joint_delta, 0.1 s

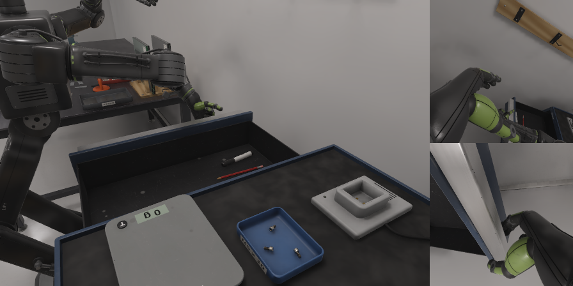R joints 80 9 -109 79 44 -97 -51, 561 -145 121, 65 -76 -7, -4 5 -100, 55, tips 15 12 124, 24 79 125, 7 85 124, -10 41 63, -22 39 56. L joints 94 51 -40 130 81 -88 126, 396 99 524, 25 -84 -48, -91 -37 17, 96, tips 15 12 123, 21 -106 124, 4 -106 125, -13 -107 122, -28 -104 102. Torso joints 453. Camera 139 -955 553, 38 77 -51, 89 -45 -1

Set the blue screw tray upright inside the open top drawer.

R500505500506499499502498t500501500i500501500m500496501r500500502l500500502 L500499500500500500500500
